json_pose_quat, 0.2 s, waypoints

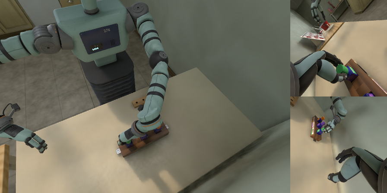R 467 -391 207, 38 -4 -92, 66 71 24, 45, tips 13 10 105, 21 67 105, 5 68 105. L 564 -85 104, -1 0 -100, 4 100 0, 22, tips 13 -21 104, 21 -56 106, 6 -56 105. Base. Camera 750 -101 724, -48 26 -83, 46 89 1
{"right": {"position": [0.467, -0.391, 0.207], "rotation": [0.188, 0.376, 0.906, 0.055], "gripper": 0.045, "thumb": [0.013, 0.010, 0.105], "index": [0.021, 0.067, 0.105], "middle": [0.005, 0.068, 0.105]}, "left": {"position": [0.564, -0.085, 0.104], "rotation": [0.003, -0.020, -1.000, 0.001], "gripper": 0.022, "thumb": [0.013, -0.021, 0.104], "index": [0.021, -0.056, 0.106], "middle": [0.006, -0.056, 0.105]}, "base": [0.000, 0.000, 0.000]}

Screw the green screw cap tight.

{"right": {"position": [0.467, -0.390, 0.207], "thumb": [0.012, 0.011, 0.105], "index": [0.020, 0.067, 0.106]}, "left": {"position": [0.565, -0.084, 0.104], "rotation": [-0.001, 0.080, -0.997, -0.001], "gripper": 0.026, "thumb": [0.013, -0.020, 0.104], "index": [0.021, -0.059, 0.106], "middle": [0.006, -0.057, 0.104]}}
